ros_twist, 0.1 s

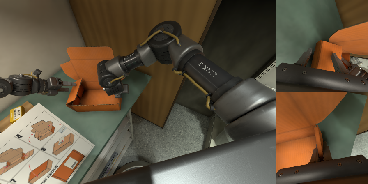R 575 -17 813, 49 -11 -86, -20 -98 1, 9. L 629 253 869, 39 -61 -69, -16 -78 60, 63. Base. Camera 122 -17 1390, 59 -14 -80, -23 -97 0

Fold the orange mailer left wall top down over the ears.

right_twist: {linear: {x: 0.000, y: 0.000, z: 0.000}, angular: {x: 0.00, y: 0.00, z: 0.00}}
right_gripper: {position: 0.000}
left_twist: {linear: {x: -0.018, y: -0.094, z: -0.009}, angular: {x: 0.18, y: -0.06, z: -0.03}}
left_gripper: {position: 0.058}
cmd_vel: {linear: {x: 0.000, y: 0.000}, angular: {z: 0.00}}
